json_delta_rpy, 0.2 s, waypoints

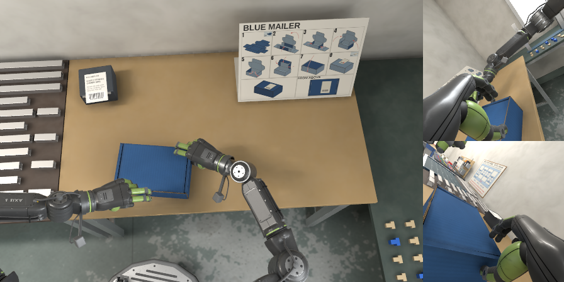R 565 -71 86, 17 54 -83, 25 79 57, 52, tips 14 13 124, 24 80 125, 6 80 125, -10 41 66, -22 39 59. L 383 25 164, 24 -45 -86, -40 76 -51, 52, tips 15 -13 125, 23 -80 125, 7 -80 125, -10 -40 66, -22 -39 59. Base. Camera 194 -231 1290, 34 7 -94, 19 -98 0

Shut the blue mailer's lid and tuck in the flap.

{"right": {"position": {"x": -0.6, "y": -14.2, "z": 23.6}, "rotation": {"roll": -1.0, "pitch": 0.4, "yaw": 0.5}, "grip": 0.41, "thumb": {"thumb_x": 1.0, "thumb_y": 0.9, "thumb_z": 0.2}, "index": {"index_x": 0.0, "index_y": -12.0, "index_z": 0.0}, "middle": {"middle_x": 0.0, "middle_y": -12.0, "middle_z": 0.0}, "ring": {"ring_x": 0.0, "ring_y": 0.0, "ring_z": 0.1}, "little": {"little_x": 0.5, "little_y": 0.1, "little_z": -0.8}}, "left": {"position": {"x": 25.7, "y": 21.4, "z": 0.5}, "rotation": {"roll": -2.2, "pitch": -2.3, "yaw": 6.0}, "grip": 0.29, "thumb": {"thumb_x": 0.0, "thumb_y": -12.0, "thumb_z": 0.0}, "index": {"index_x": 0.0, "index_y": 12.0, "index_z": 0.0}, "middle": {"middle_x": 0.0, "middle_y": 12.0, "middle_z": 0.0}, "ring": {"ring_x": 0.0, "ring_y": -0.1, "ring_z": 0.1}, "little": {"little_x": 0.4, "little_y": -0.5, "little_z": -0.4}}, "base": {"forward": 0.1, "left": 0.0, "turn_left": 0.0}}
